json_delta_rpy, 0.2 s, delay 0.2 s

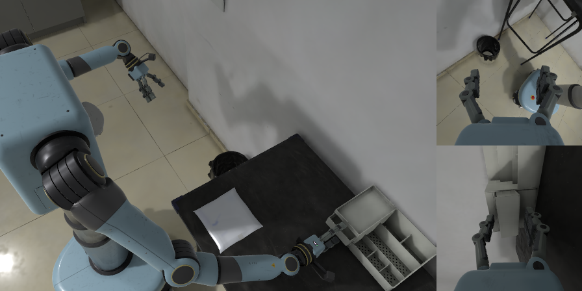R 651 -557 68, 98 2 -19, -19 0 -98, 60. L 463 323 11, 31 -67 -68, -71 -64 30, 104. Camera 59 -737 1185, 33 48 -81, 84 -54 2

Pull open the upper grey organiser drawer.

{"right": {"position": {"x": -0.3, "y": 0.3, "z": -0.4}, "grip": 0.34}}
